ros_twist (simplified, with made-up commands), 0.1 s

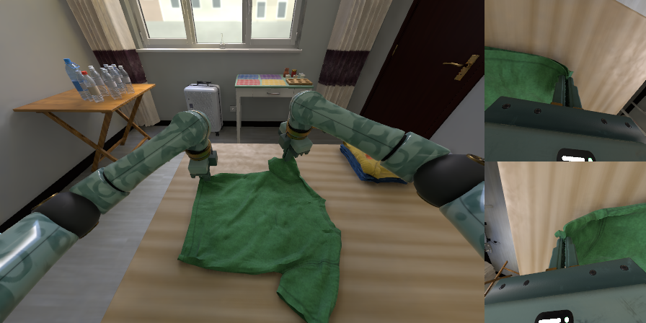R 695 -159 75, 28 1 -96, -90 -35 -26, 4. L 629 118 43, 22 0 -98, 98 0 22, 4. Base. Head 0 39. Camera 237 0 425, 78 0 -63, 0 -100 0

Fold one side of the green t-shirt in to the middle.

right_twist: {linear: {x: -0.058, y: -0.001, z: 0.054}, angular: {x: 0.10, y: -0.05, z: -0.22}}
right_gripper: {position: 0.004}
left_twist: {linear: {x: -0.015, y: 0.000, z: 0.011}, angular: {x: 0.00, y: -0.11, z: 0.00}}
left_gripper: {position: 0.004}
cmd_vel: {linear: {x: 0.000, y: 0.000}, angular: {z: 0.00}}
head: {pan: 0.00, tilt: 0.00}
